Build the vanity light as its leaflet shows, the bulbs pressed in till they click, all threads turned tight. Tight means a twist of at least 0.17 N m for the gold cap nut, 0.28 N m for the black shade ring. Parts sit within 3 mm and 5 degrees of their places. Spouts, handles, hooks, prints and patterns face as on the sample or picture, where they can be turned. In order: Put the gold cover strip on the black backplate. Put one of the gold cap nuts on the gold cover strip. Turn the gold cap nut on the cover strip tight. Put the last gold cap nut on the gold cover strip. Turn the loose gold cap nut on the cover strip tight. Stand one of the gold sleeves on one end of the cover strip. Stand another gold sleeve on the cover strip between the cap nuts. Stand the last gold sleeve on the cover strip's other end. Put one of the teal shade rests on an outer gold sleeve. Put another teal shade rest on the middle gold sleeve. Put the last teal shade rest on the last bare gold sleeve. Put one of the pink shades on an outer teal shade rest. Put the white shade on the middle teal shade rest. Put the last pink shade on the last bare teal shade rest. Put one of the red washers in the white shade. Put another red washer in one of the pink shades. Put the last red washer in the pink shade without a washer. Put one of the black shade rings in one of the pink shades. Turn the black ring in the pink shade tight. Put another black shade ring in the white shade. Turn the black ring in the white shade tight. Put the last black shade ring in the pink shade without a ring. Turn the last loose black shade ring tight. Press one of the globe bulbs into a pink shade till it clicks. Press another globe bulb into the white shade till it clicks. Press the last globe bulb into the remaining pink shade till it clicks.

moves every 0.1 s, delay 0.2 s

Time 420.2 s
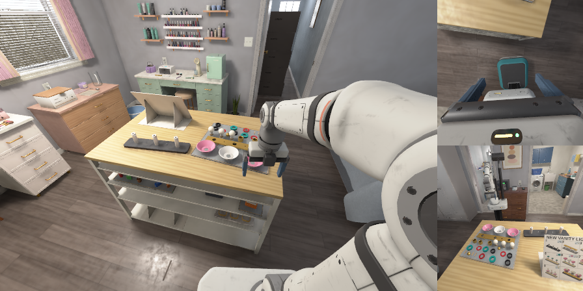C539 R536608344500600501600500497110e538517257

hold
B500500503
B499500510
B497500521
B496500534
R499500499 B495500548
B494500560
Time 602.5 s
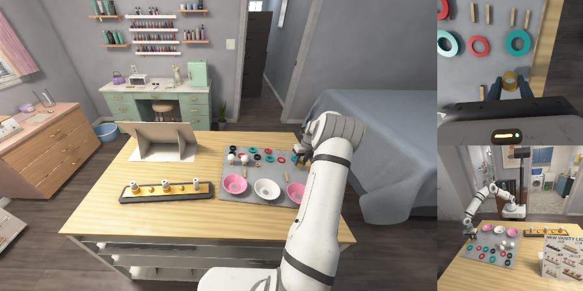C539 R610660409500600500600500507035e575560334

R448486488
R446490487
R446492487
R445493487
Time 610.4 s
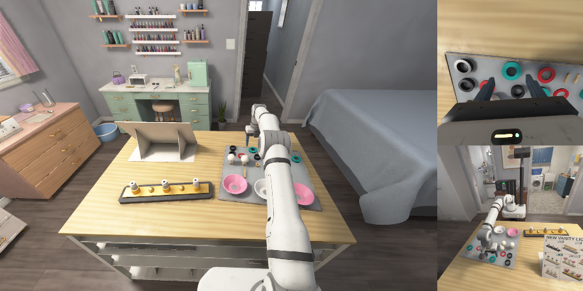C539 R553658448500600499600500506068e546587356

hold
hold
R499508499
R499516498
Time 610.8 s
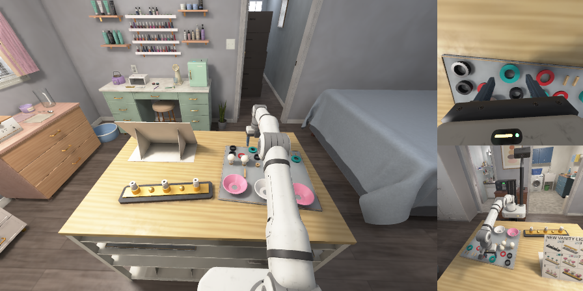C539 R553659448500600500600500506068e547588357

R499519499
R499517499
R499512499
R500507500
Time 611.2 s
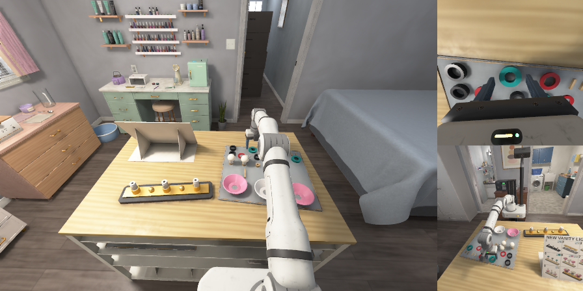C539 R553665448500600500600500506068e547589357

hold
hold
R500499500500500500481
hold
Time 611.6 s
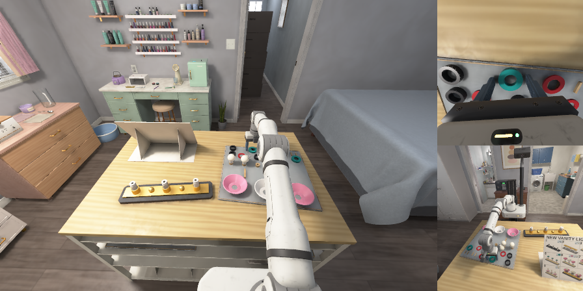C539 R553668448500600500600500506068e547590357

hold
hold
R500500499
hold
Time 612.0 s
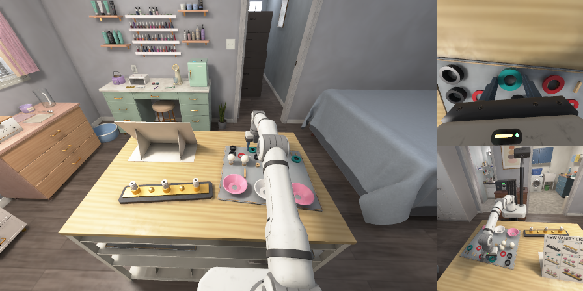C539 R553668448500600500600500506053e547591357

R500500500500500500494
R500500500
hold
hold
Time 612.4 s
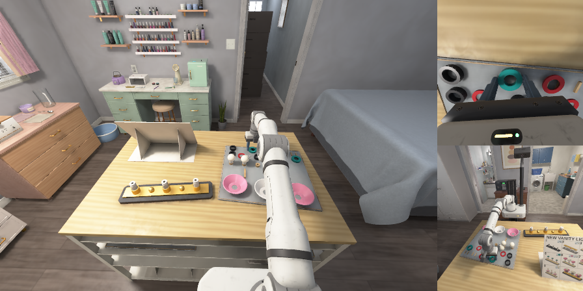C539 R553668448500600500600500506053e547590357

R500489500
R499478499
R494472497
R487473493
R475473488
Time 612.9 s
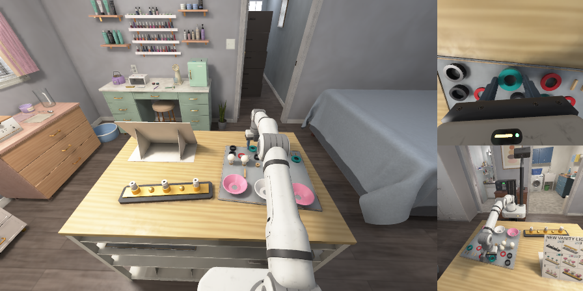C539 R553664448500600500600500506053e546588357

R465472483
R457475479
R455481477
R453488476
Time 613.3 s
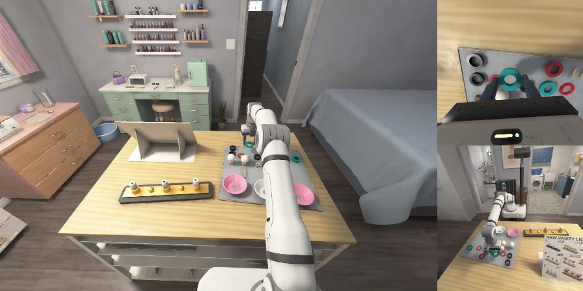C539 R541651442500600500600500506053e539571350

R452492476
R451495476
R452496476
R452497476
